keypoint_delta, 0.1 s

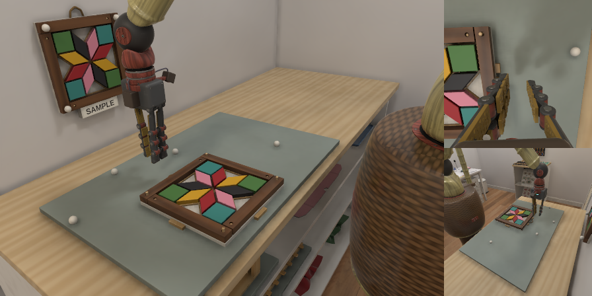R -186 377 720, 0 100 0, -80 0 60, 28. Base. Camera 477, -2 46 89, 100 4 0

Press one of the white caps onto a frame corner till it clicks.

R443502516499500500499500500 B500500500
